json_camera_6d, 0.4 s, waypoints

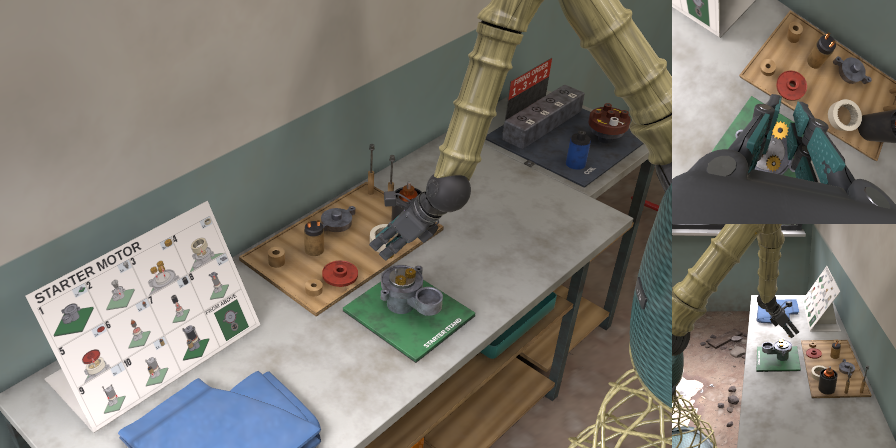R 107 43 1861, -49 47 73, 49 -55 68, 20. Camera 1358, 0 -78 -62
{"arm": {"position": [0.107, 0.043, 1.861], "rotation": [-0.723, -0.690, -0.038, 0.485, -0.547, 0.682], "gripper": 0.020}}

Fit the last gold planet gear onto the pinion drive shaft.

{"arm": {"position": [0.125, 0.065, 1.868], "rotation": [-0.725, -0.688, -0.032, 0.489, -0.547, 0.679], "gripper": 0.014}}
